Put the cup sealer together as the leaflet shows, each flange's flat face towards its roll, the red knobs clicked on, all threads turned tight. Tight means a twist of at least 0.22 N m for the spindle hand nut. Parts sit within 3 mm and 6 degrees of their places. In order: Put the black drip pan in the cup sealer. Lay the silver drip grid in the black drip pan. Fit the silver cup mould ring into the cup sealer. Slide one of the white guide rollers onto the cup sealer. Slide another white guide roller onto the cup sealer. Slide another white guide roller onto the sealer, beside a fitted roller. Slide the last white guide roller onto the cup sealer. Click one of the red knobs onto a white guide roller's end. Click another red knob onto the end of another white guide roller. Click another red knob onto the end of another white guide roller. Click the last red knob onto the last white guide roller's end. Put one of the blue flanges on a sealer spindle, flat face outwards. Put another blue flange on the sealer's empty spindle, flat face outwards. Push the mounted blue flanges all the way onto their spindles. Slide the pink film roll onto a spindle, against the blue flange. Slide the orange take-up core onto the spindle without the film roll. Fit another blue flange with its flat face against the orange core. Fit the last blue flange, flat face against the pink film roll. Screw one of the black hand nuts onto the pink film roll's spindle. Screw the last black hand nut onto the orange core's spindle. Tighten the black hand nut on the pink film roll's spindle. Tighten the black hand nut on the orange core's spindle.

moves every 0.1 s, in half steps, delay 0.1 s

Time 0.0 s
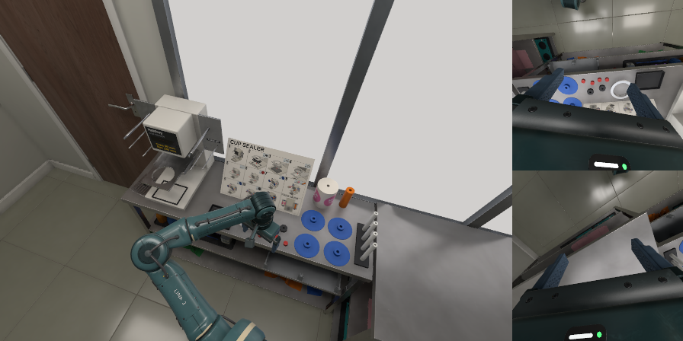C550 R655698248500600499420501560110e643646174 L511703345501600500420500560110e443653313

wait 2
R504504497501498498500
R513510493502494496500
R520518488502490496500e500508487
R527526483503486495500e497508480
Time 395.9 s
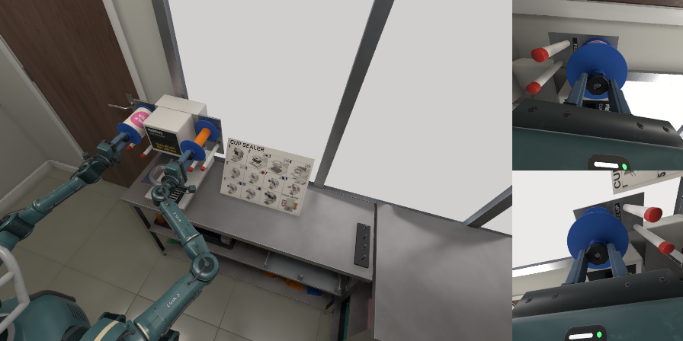C550 R440691431531501595491600502034e466705320 L365690456530499595525403491036e292709357

R498500499535500600500 L503500499532500601500
R498500499535502603500e467552503 L503500499531500603500
R498500499535502603500 L503500499532500601500
R498500499534502602500 L503502499532500601500
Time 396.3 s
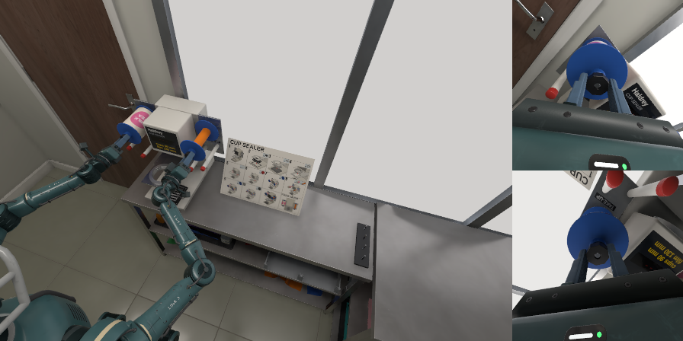C550 R440691431531500595427564524034e461716320 L365689456531500595582450473036e289696358

R498500499535502600500 L503502499532500601500
R498498499535502600500 L501502498532500601500
R498498499534502602500e442540503 L501502498534500602500
R498498499534502602500 L501502498534500602500
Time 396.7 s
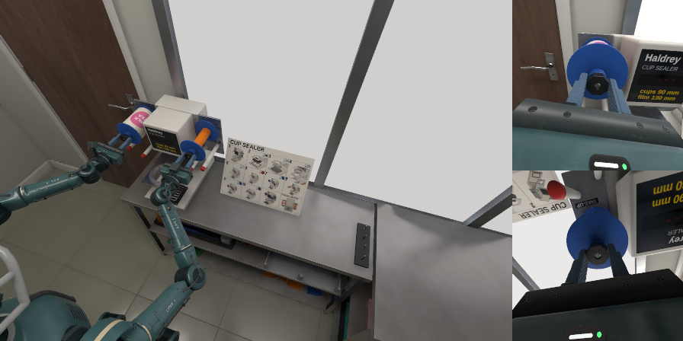C550 R440691431531500595405491531034e451727320 L365690456531500595592526470036e289684358

R498498499533502599500 L501502498533498599500
R500498500534502602500 L501502498532498601500
R500498500534502602500e426522503 L500502500534500602500
R500498500533500599500 L500502500532500601500
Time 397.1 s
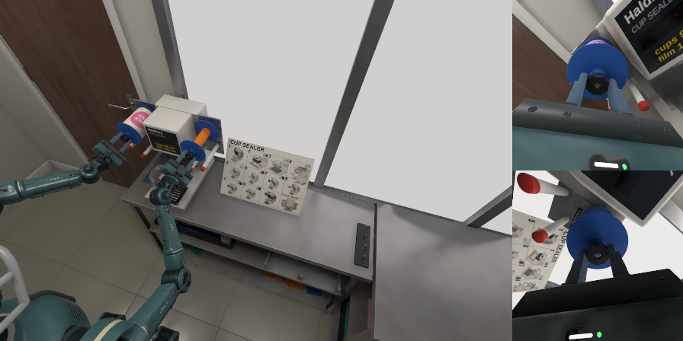C550 R440690431531499595440423519034e436735320 L365690456531500595547587484036e292673357

R500500500527500585500 L500502500527500585500
R500500500516502547500 L500500500514500546500
R500500500505500516500
hold
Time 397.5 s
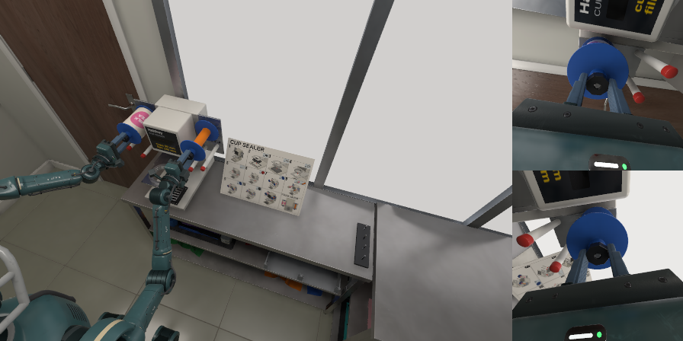C550 R440690431532499595492400502034e424737320 L365690456531500595492600502036e297664356

L500500500500500500500
hold
hold
hold
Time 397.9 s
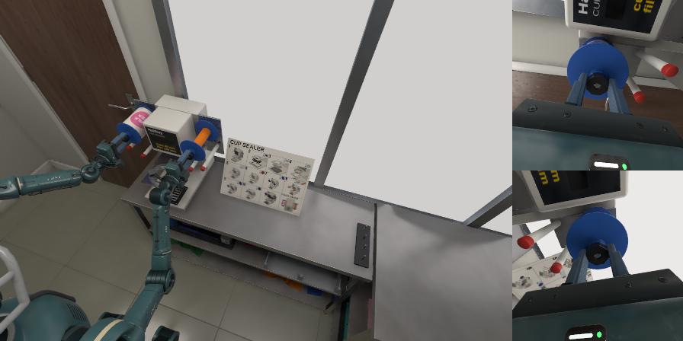C550 R440690431532499595493400502034e423737320 L365690456531500595491600502036e297664356

R500500500498500499515 L500500500500500500513
hold
hold
hold
